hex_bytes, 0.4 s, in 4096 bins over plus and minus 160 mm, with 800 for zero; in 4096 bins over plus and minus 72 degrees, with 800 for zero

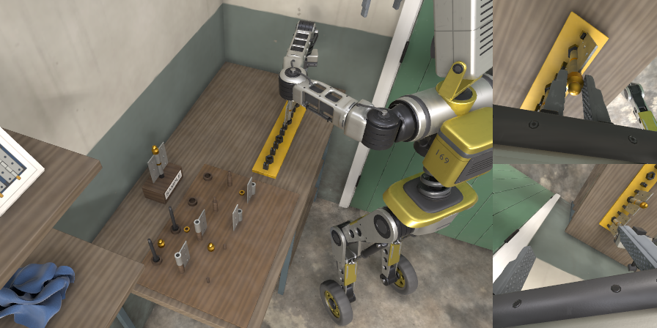R 420 605 1159, 0 100 0, -92 0 -40, 110. L 209 933 1236, 0 100 0, 100 0 -5, 20. Base. Camera 1082, 0 76 65, 100 0 0

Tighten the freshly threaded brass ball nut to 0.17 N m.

8008008008008008000008007FD8028097FCDA7FFF800800800
